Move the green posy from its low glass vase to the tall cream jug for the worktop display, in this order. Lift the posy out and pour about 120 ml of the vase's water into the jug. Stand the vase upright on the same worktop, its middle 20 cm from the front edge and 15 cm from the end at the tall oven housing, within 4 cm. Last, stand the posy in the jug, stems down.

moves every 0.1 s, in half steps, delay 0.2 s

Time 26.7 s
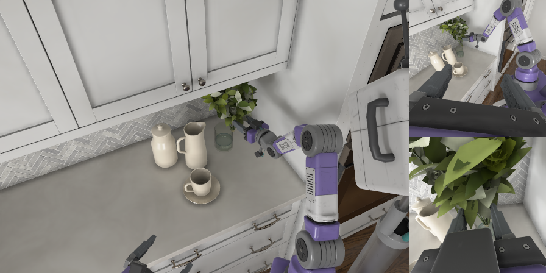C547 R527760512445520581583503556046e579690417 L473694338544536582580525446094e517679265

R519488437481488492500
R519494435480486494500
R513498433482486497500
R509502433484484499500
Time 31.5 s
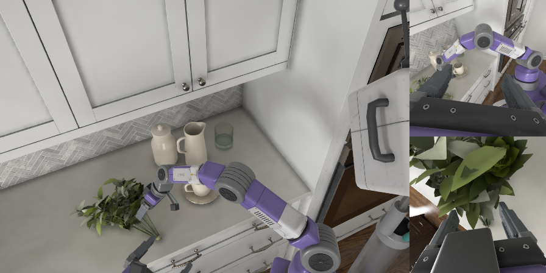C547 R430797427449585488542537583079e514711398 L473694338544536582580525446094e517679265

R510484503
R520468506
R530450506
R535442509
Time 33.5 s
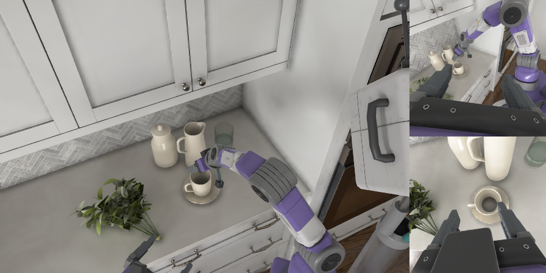C547 R489772466464580548586508550066e539682384 L473694338544536582580525446094e517679265

R584504575510516499500
R584504575508516499495
R584506577508516499500
R582506579510514499497
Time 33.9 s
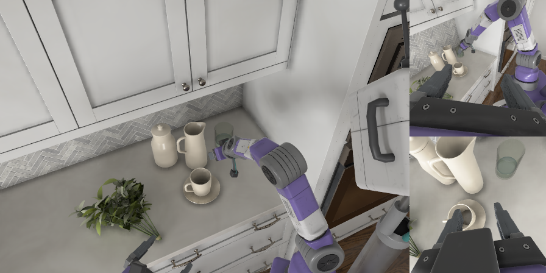C547 R507773482471576558592505540058e547682394 L473694338544536582580525446094e517679265

R570510584510514499500
R557514587508514499500
R535522591508514499500
R515526591508512501500
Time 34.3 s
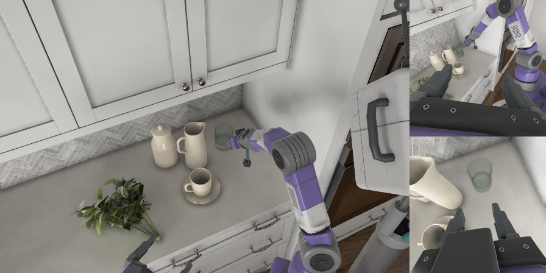C547 R523775500478573565595502530054e553686407 L473694338544536582580525446094e517679265

R495530590506510500500e460560555
R481532585506508500500e440570545
R474532580506508498500e433580539
R472530574504508498500e437584533
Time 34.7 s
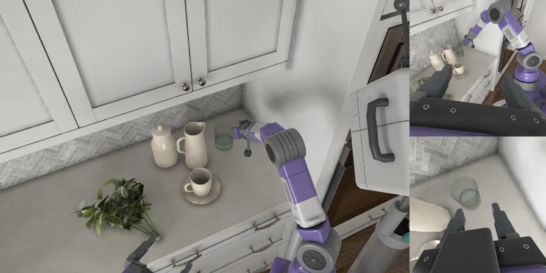C547 R525780519484569570598500522054e545699419 L473694338544536582580525446094e517679265

R477524560502506500500e450574526
R483516541502504500500
R488508521
R494502506502500500500
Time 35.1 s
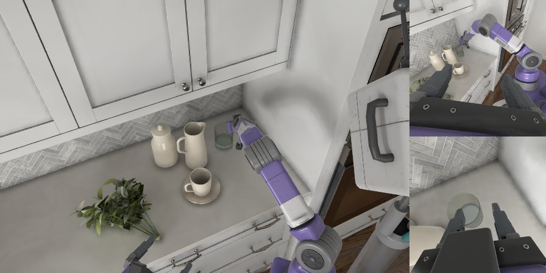C547 R521786534488568573599499517054e534715424 L473694339544536582580525446094e517679265

hold
hold
R497512510
R494522520
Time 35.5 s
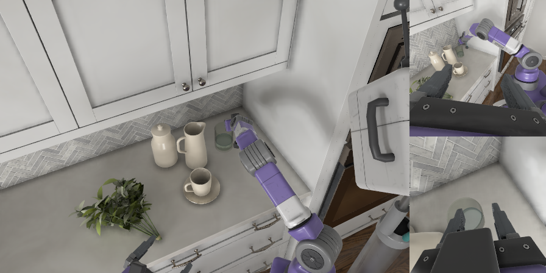C547 R520787535488567573599499516054e533716425 L473694338544536582580525446094e517679265

R492532523500500502500
R494536524
R497536518
R497532514
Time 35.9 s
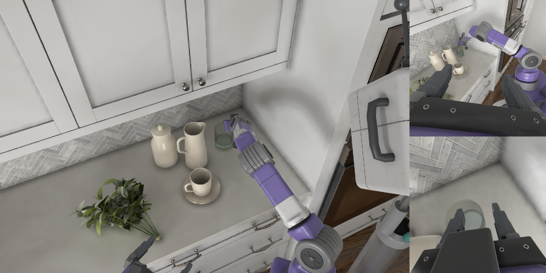C547 R519792539488567573599500516054e533723429 L473694338544536582580525446094e517679265

R497530510
R498530506500498500500
R500528506
R500524504
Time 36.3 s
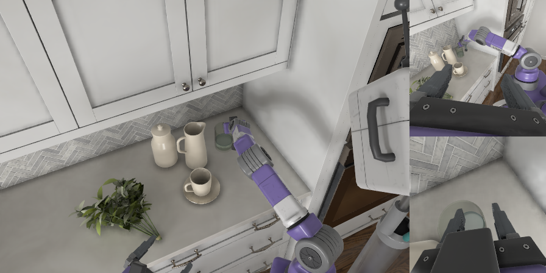C547 R518799542488567573599500517054e533730431 L473694338544536582580525446094e517679265

R500514502
R500504500
hold
R500500500500500500460
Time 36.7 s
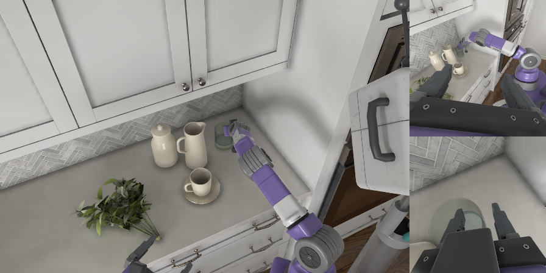C547 R518803543487567573599500517054e533732432 L473694338544536582580525446094e517679265

R500500500500500500460
R500500500500500500460
R500500500500500500460
R500500500500500500467
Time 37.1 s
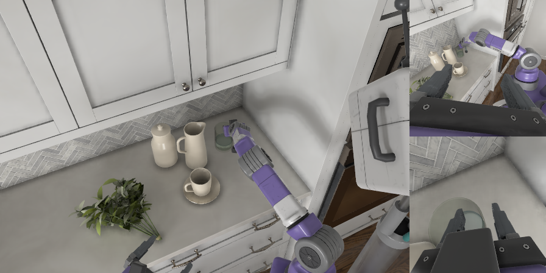C547 R518803543487567573599500517041e533732432 L473694338544536582580525446094e517679265

hold
R498500500
hold
hold
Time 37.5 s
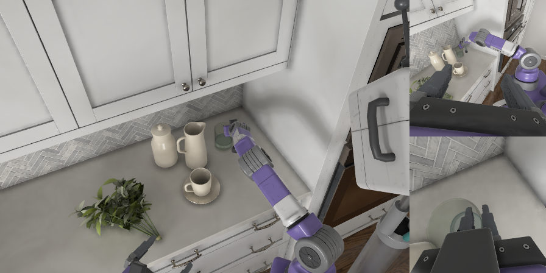C547 R518803543487567573599500517019e533732432 L473694338544536582580525446094e517679265

hold
hold
hold
hold
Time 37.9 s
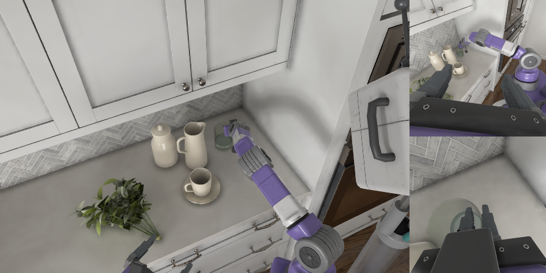C547 R518803543488567573599500517019e533732432 L473694338544536582580525446094e517679265

hold
hold
hold
hold
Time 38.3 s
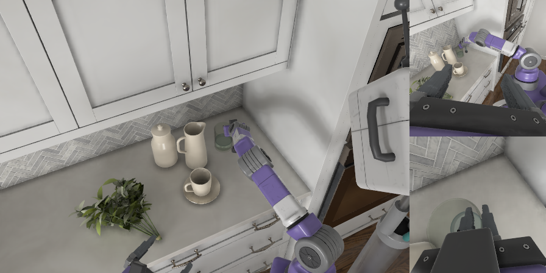C547 R518803543488567573599500517019e533732432 L473694338544536582580525446094e517679265

hold
hold
hold
hold
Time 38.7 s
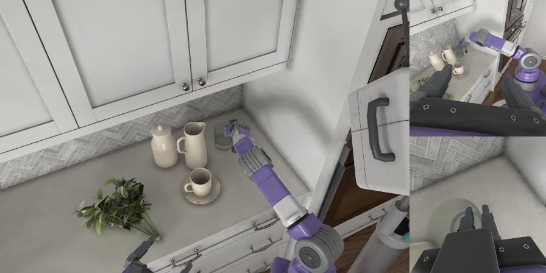C547 R518803543488567573599500517019e533732432 L473694338544536582580525446094e517679265

hold
hold
hold
hold
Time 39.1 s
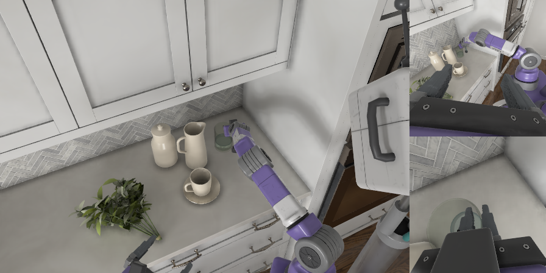C547 R518803543488567573599500517019e533732432 L473694338544536582580525446094e517679265

hold
hold
hold
hold
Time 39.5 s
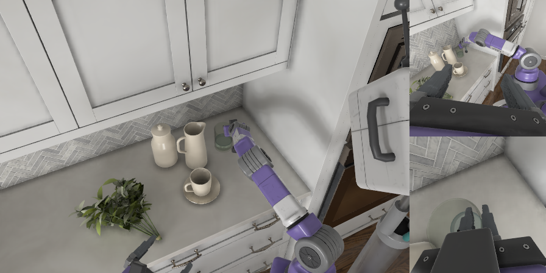C547 R518803543488567573599500517019e533732432 L473694338544536582580525446094e517679265

hold
hold
hold
hold
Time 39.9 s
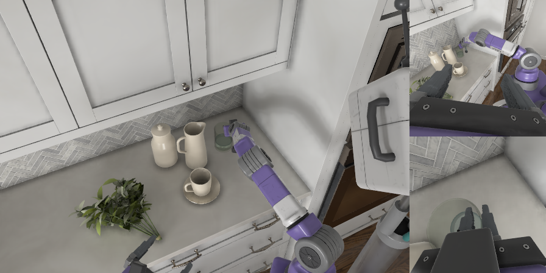C547 R518803543488567573599500517019e533732432 L473694338544536582580525446094e517679265

hold
hold
hold
hold
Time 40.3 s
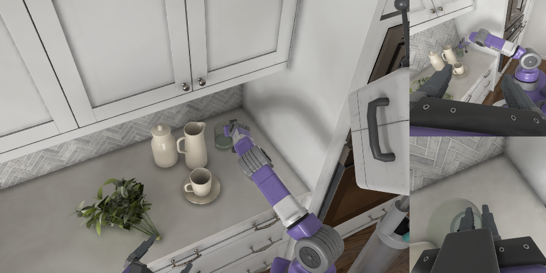C547 R518803543488567573599500517019e533732432 L473694338544536582580525446094e517679265

hold
hold
hold
hold
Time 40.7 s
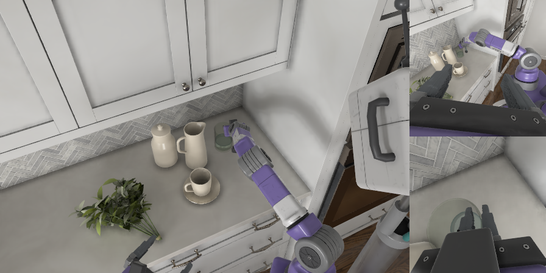C547 R518803543488567573599500517019e533732432 L473694338544536582580525446094e517679265

hold
hold
hold
hold
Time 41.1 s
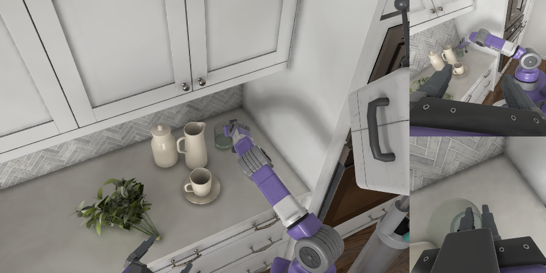C547 R518803543488567573599500517019e533732432 L473694338544536582580525446094e517679265

hold
hold
hold
hold
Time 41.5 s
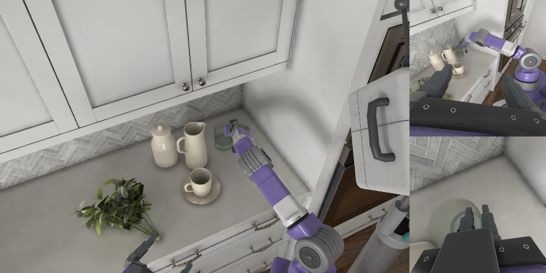C547 R518803543488567573599500517019e533732432 L473694338544536582580525446094e517679265

hold
hold
hold
hold
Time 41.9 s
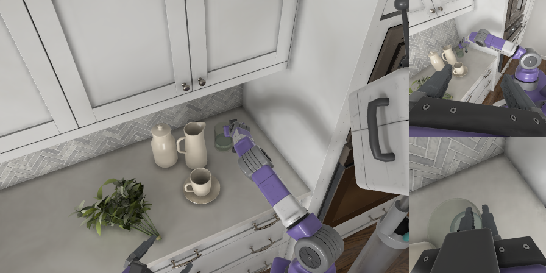C547 R518803543488567573599500517019e533732432 L473694338544536582580525446094e517679265

hold
hold
hold
hold
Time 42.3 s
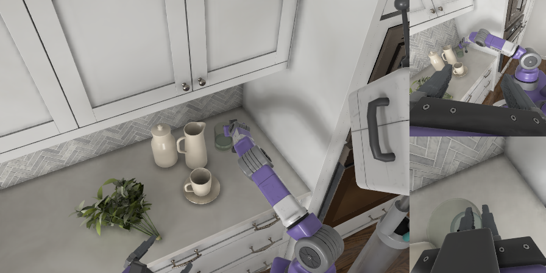C547 R518803543488567573599500517019e533732432 L473694338544536582580525446094e517679265

hold
hold
hold
hold
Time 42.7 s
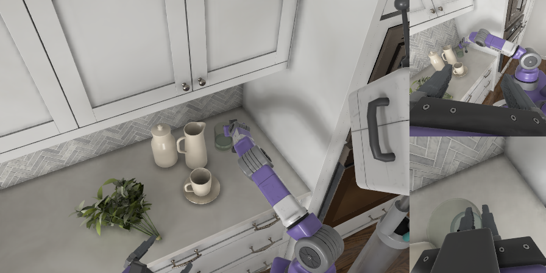C547 R518803543488567573599500517019e533732432 L473694338544536582580525446094e517679265

hold
hold
hold
hold
